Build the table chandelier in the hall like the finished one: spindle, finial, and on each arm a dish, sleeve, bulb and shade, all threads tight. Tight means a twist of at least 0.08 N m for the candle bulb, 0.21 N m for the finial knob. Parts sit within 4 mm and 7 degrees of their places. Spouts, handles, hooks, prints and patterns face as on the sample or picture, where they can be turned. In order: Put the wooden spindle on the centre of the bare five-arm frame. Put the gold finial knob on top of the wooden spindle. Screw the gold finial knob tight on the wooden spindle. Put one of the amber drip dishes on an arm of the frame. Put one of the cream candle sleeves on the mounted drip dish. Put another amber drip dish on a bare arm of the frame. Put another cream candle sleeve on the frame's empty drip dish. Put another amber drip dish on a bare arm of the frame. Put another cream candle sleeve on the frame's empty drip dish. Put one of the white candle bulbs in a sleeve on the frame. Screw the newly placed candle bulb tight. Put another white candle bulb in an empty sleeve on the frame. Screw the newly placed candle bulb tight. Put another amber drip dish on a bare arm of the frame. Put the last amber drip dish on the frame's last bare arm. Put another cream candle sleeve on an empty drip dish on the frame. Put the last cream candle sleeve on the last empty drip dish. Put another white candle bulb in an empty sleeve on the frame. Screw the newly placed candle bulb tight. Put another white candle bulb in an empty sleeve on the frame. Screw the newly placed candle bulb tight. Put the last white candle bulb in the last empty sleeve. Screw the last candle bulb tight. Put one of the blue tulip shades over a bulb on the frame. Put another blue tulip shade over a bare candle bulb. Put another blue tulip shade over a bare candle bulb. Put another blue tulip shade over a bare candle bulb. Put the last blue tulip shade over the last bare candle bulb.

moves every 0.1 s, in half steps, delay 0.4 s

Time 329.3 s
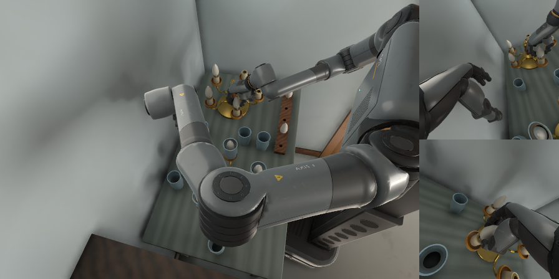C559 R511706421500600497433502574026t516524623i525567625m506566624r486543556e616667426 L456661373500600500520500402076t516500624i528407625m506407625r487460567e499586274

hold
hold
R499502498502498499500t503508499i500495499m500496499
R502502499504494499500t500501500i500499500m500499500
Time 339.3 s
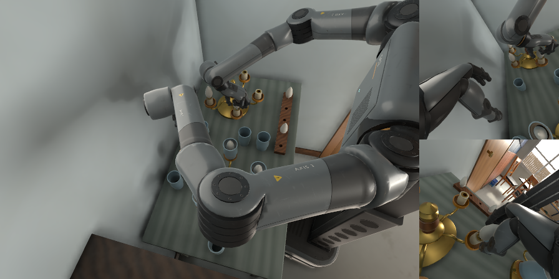C559 R511707421499600499600501491043t516517624i526576625m506576625r487540566e566627436 L456662373500600500520500402076t516500624i528407625m506407625r487460567e499586274

R499500498502508499500t501509500i499490500m500491500
R500500500500508500500t500512500i499488500m500488500
R502500499500512500500t500511500i499493500m500494500
R500500500500530500500t500500499i500496499
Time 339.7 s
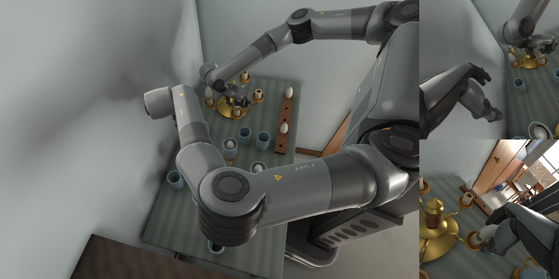C559 R511707421500600500600500493042t516517624i526575625m506575625r487540566e566627435 L456662373500600500520500402076t516500624i528407625m506407625r487460567e499586275

R500500500498552501500t501506498i500494498m500498498
R500500500498576501500t502512497i499491498m500495498r500500497
R500500500500594500500t502516496i499490497e537504535
R500500500501602502500m500496498r500500497
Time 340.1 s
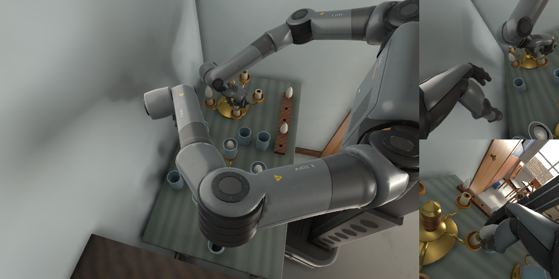C559 R511707421500600500598500479028t516524624i525569626m506567625r487540566e566627436 L456661373500600500520500402076t516500624i528407625m506407625r487460567e499586275

R501500502499602502500t502516496i499490497m500495498r500500497
R502498501498600501500r500500497
R502500501498600501500r500500497e583500549
R502500499501602502500
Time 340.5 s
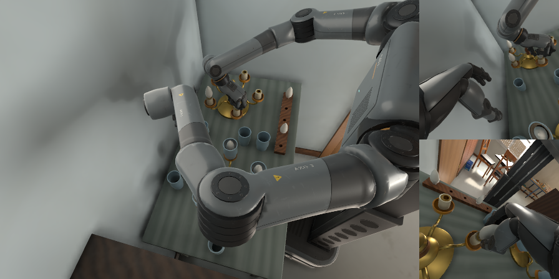C559 R511708421500600501571500430026t516524623i525568625m506565624r487540564e574629443 L456662373500600500520500402076t516500624i528407625m506407625r487460567e499586274

R502500499501602502500t503515497r500501497
R502500501499598502500
R502500501501594502500
R502500499501588502500r500501499
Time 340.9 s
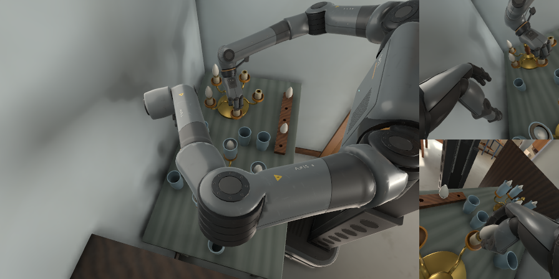C559 R511708421500600501492501400026t516524623i525568625m506565624r487540560e592630453 L456662373500600500520500402076t516500624i528407625m506407625r487460567e499586274

R504500499501580502500e561520501
R503500497501578502500
R503500497501582502500
R503500497501586502500
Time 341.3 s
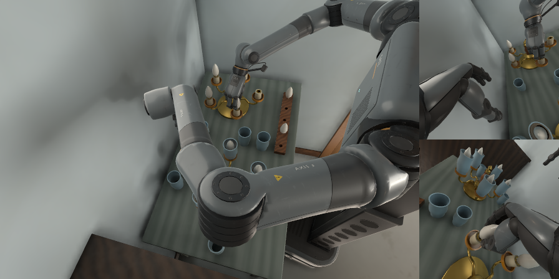C559 R511708421501600501434501425026t516525624i525568625m506565624r487541557e608628459 L456662373500600500520500402076t516500624i528407625m506407625r487460567e499586274

R501500498501594502500
R501500496502600501500
R501500498502602501500
R499500498502602501500
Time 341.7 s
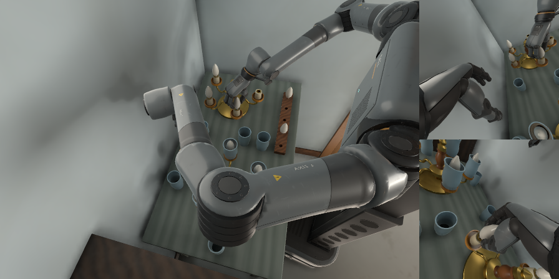C559 R511707422501600499403501477026t516525624i525568625m506565624r487542557e619641453 L456662374500600500520500402076t516500624i528407625m506407625r487460567e499586274

R499500498504604501500t504515497i499489498r500501499
R499500498504602499500
R499500498502586499500
R499500496502568499500e447520447
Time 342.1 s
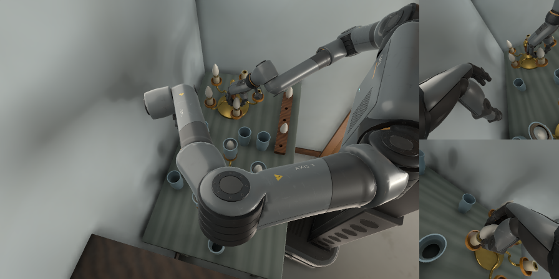C559 R511708422500600498413501549026t516525624i525568625m506565624r487542557e618659438 L456661374500600500520500402076t516500624i528407625m506407625r487460567e499586275

R499498496504540499500
hold
hold
hold
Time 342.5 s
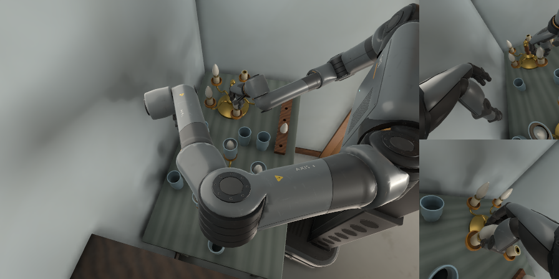C559 R512708422499600499470501596026t517524624i525568625m506565624r486543556e607668422 L456662373500600500520500402076t516500624i528407625m506407625r487460567e499586274

Rt502509498i499494498m500498499
R498500499500494500500t500501500i500499500m500499500
R498500501500488500500t500499500i500501500m500501500
R500498500500482500500t500499500i500501500m500502500
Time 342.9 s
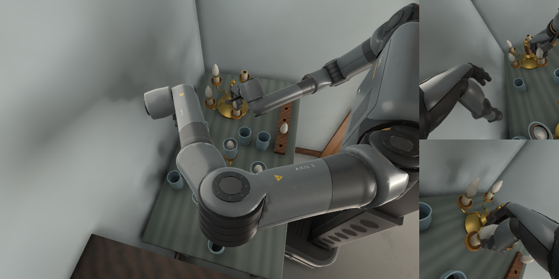C559 R512708422499600500476500597026t517524624i525568625m506565624r486543556e605668421 L456661373500600500520500402076t516500624i528407625m506407625r487460567e499586274

R499500498501466498500t500498500i500502500m500502500
R500500500501446498500t500498500i500503500m500503500
R500500500500424500500t500493500i501508500m500508500r500499503e551468562
R500500500498408501500t500495500i501507499m500509500r500499505
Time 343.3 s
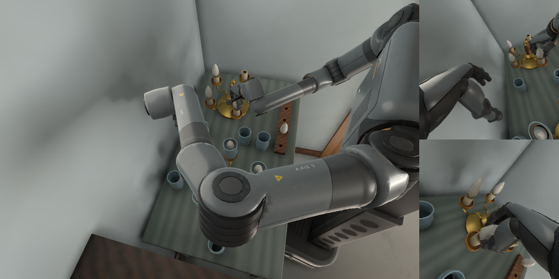C559 R512707422499600500465500594030t517522624i526570626m506567624r486543556e607667423 L456661373500600500520500402076t516500624i528407625m506407625r487460567e499586274

R502500501499400498500i500504499m500506500r500499505
R502500501500398500500r500499505e535430577
R500500500498396501500r500499505
R498498501498398499500r500499504
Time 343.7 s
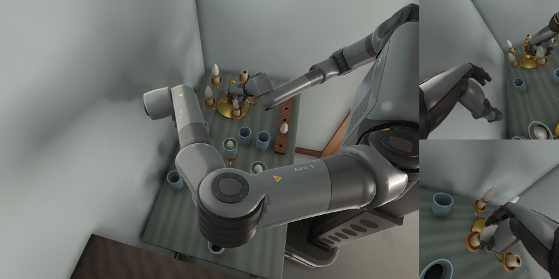C559 R511708421500600500424500565042t517517624i526576625m506574624r487542559e616661435 L456662373500600500520500402076t516500624i528407625m506407625r487460567e499586274

R498498501498406499500t500501500r500499503
R498498501498414501500i500499500
R499498502500418500500
R499498504499420498500
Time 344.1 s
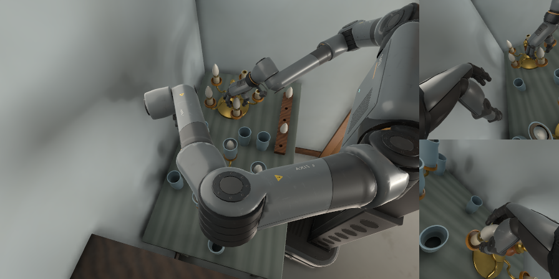C559 R511708421500600501401501484044t516516624i526577625m506577624r487541566e620644451 L456662373500600500520500402076t516500624i528407625m506407625r487460567e499586274

R499498502499420498500
R497498497498414499500
R498498494498406499500
R499496496499400498500
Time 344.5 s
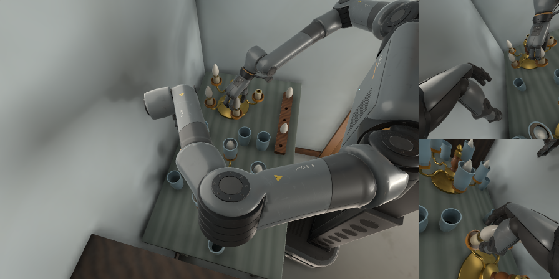C559 R512708421500600501424501435043t517517624i526576625m506577624r487540567e609628459 L456661373500600500520500402076t516500624i528407625m506407625r487460567e499586274

R499498496499398498500
R499498496499398496500
R501498496501396496500
R501498498501396498500e416492447
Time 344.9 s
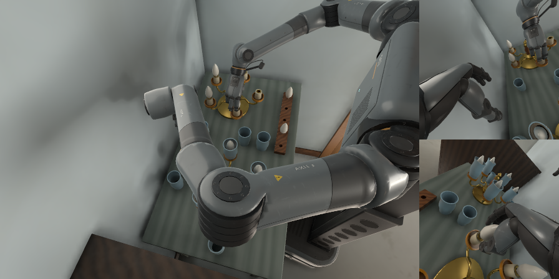C559 R511708421499600500492500400043t517517624i526576625m506577624r487540567e595629455 L456661373500600500520500402076t516500624i528407625m506407625r487460567e499586274

R501498498501398498500
R499498498502398499500
R501498498502398499500
R502498499503412497500e469488472
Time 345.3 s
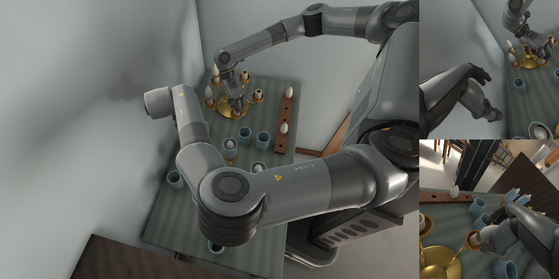C559 R511708421499600499557500418043t517517624i526576625m506577624r487540567e577629444 L456662373500600500520500402076t516500624i528407625m506407625r487460567e499586274

R500498500503432497500
R500500500502462499500
R500500500502486499500
hold
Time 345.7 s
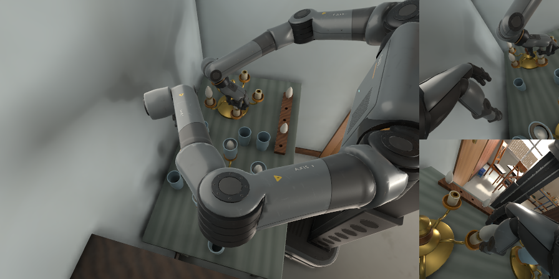C559 R511708420500600499598500482043t517517624i526576625m506577624r487540567e567628436 L456662373500600500520500402076t516500624i528407625m506407625r487460567e499586274

hold
R502500499500504500500t500503500i500498500m500498500
R502500499500508500500t500509500i499492500m500492500
R500500500500508500500t500512500i499488500m500488500
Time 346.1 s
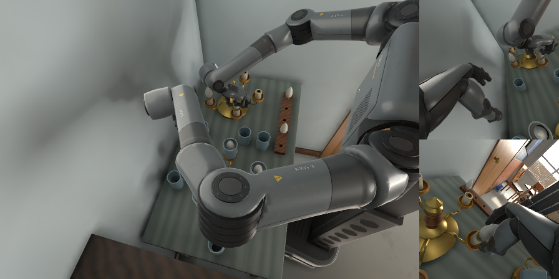C559 R511708421500600500600500494043t517517624i526576625m506577624r487540567e566627435 L456662373500600500520500402076t516500624i528407625m506407625r487460567e499586274

R500500500500512500500t500502499i500497500m500498500
R500500500500530500500t501505498i500499499m500500499r500500499
R500500500500554500500t501510497i500496498m500499498r500500497
R501498502501578502500t502514496i500494498m500495498e522502525
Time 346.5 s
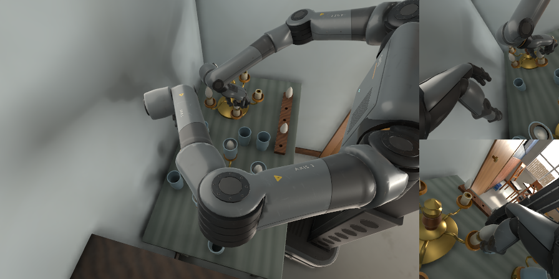C559 R511708420500600500599500489028t516524624i526569625m506568625r487540567e566627435 L456662373500600500520500402076t516500624i528407625m506407625r487460567e499586274

R502498501499592502500t502513497m500496499r500500497
R502498501498600501500i499493499r500500497
R504498499498602501500r500500497 L504498499
R504498499499602502500r500500497e576502555
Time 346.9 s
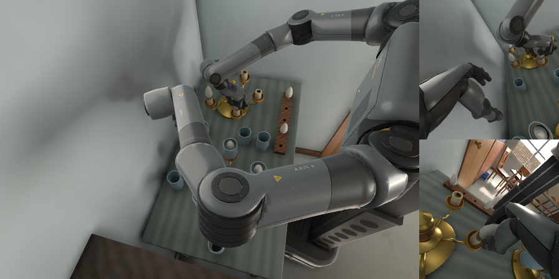C559 R511708421500600501588501453027t516525623i526570624m506567623r487540564e569628438 L456662373500600500520500402076t516500624i528407625m506407625r487460567e499586274

R504498499499602502500t503513497r500500497
R504498499498604501500
R504498499498602501500r500501498
R504500499501598502500e583484534
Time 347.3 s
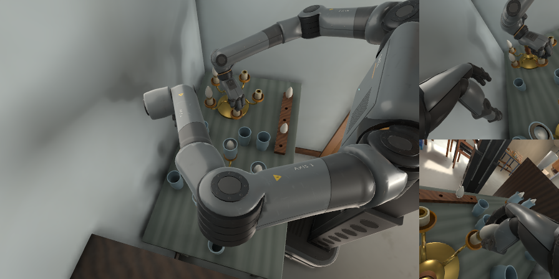C559 R511708421500600500531501405026t516525623i526569624m506567623r487540561e582630448 L456662373500600500520500402076t516500624i528407625m506407625r487460567e499586274

R504500499501594502500
R503500497501588502500m500497499r500501499e567500514
R503500497501582502500e564528498
R503500495499580502500
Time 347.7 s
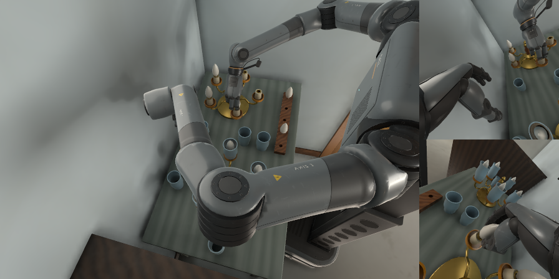C559 R511708422501600501448501414026t516526623i526570625m506567623r487541558e601628457 L456662373500600500520500402076t516500624i528407625m506407625r487460567e499586274

R503500495499582502500
R500498494501586504500
R500498494503594503500
R499498496502600501500
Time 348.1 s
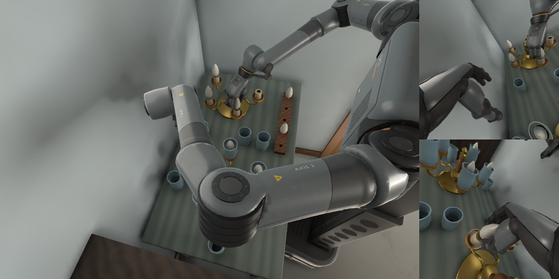C559 R511708422501600500411501454026t516526623i526570625m506567623r487542557e614633457 L456661373500600500520500402076t516500624i528407625m506407625r487460567e499586274

R499498496501602502500
R499498496502602501500
R497498497502604501500
R498498499502602501500e439552420
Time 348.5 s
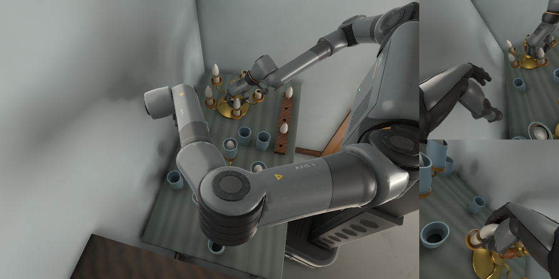C559 R512708422501600499403501523026t516526623i526570625m506567623r487542557e621651446 L456661373500600500520500402076t516500624i528407625m506407625r487460567e499586274

R498498499502588501500
R496498499502568499500
R496498499502540499500
hold
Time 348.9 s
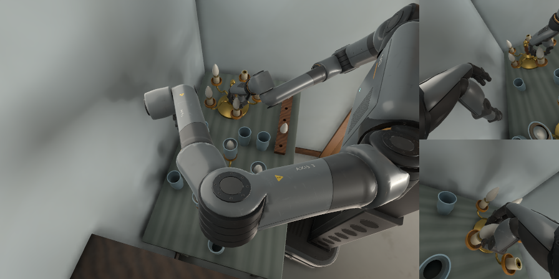C559 R512708422500600499446501584026t516526623i526569625m506566623r487542557e612665428 L456661373500600500520500402076t516500624i528407625m506407625r487460567e499586274

Rt504512498r500501499
hold
Rt503510498i499494499
R496498501500496500500t501504499i500498499m500499499
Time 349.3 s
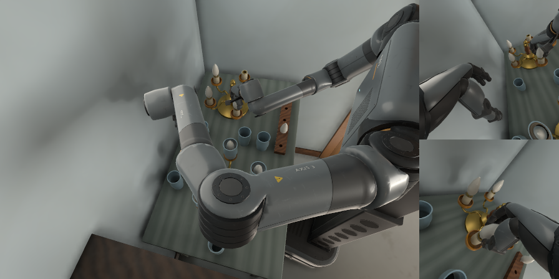C559 R512708421500600500477500597026t516526623i526569625m506566623r487542557e605668420 L456661373500600500520500402076t516500624i528407625m506407625r487460567e499586274

R496498499500494500500t499500500i500501500m500501500r500499501
R496498499500490500500t500499500m500502500
R496498499502484499500t500499500i500502500m500502500
R498498499502468499500t501498500i500503500m500502500
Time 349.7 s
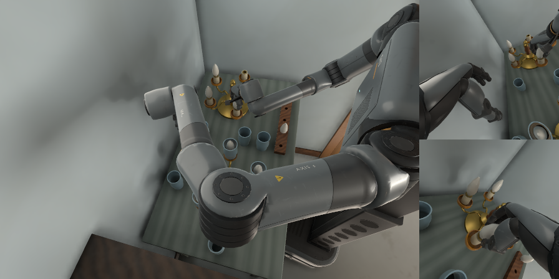C559 R512708421500600499475500597027t516525623i526570624m506566623r486543556e605668420 L456661373500600500520500402076t516500624i528407625m506407625r487460567e499586274

R500498500500448500500t501495499i500505500m500505500r500500501e537482548
R500500500500424500500t501494500i500504500m500507501r500499505
R502500499500408500500i500503500r500498506
R502500499498400499500r500499506e552442579
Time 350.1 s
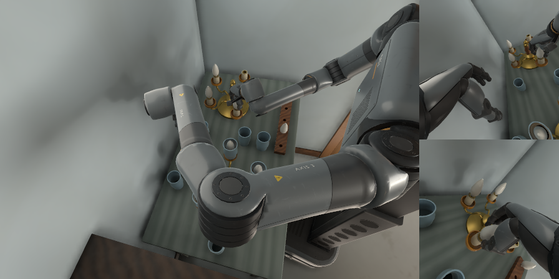C559 R511708421500600500457500590033t516522623i526573625m506570623r487542557e608667423 L456662373500600500520500402076t516500624i528407625m506407625r487460567e499586274

R502500499498398499500r500500505
R499498498498398501500
R499498498498398501500r500500502e498410573
R500498500500404500500
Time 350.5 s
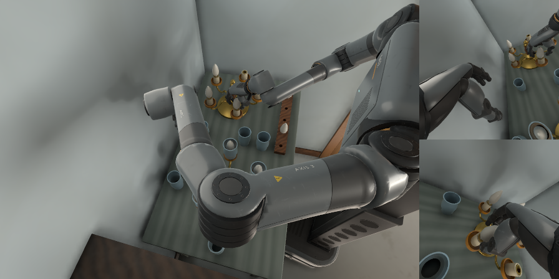C559 R511708421500600500414500550043t516517623i526576625m506576624r487540563e618658439 L456661373500600500520500402076t516500624i528407625m506407625r487460567e499586274

R501498502500412500500
R501498502498418499500
R499498504498422499500
R499498502499420498500
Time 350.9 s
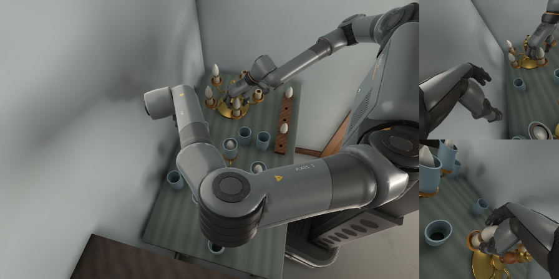C559 R512708421500600501405500469043t516516623i526576625m506576624r487540566e618640454 L456662373500600500520500402076t516500624i528407625m506407625r487460567e499586274

R499498498499414498500
R499496496498406499500
R499498496498400499500
R499498496499398498500
